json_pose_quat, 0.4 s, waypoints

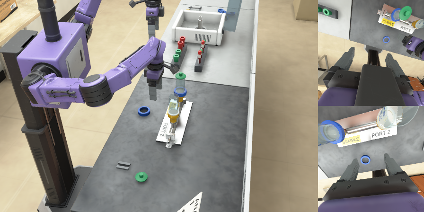R 483 -46 166, 0 -1 -100, -13 -99 1, 74. L 450 150 350, 0 0 -100, 0 -100 0, 94. Base. Camera 672 -1215 1016, -12 78 -62, 99 14 -2
{"right": {"position": [0.483, -0.046, 0.166], "rotation": [0.005, 0.998, -0.065, -0.001], "gripper": 0.074}, "left": {"position": [0.450, 0.150, 0.350], "rotation": [0.000, 1.000, 0.000, 0.000], "gripper": 0.094}, "base": [0.000, 0.000, 0.000]}

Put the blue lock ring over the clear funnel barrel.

{"right": {"position": [0.414, 0.009, 0.052], "rotation": [0.002, 0.980, 0.200, -0.001]}}
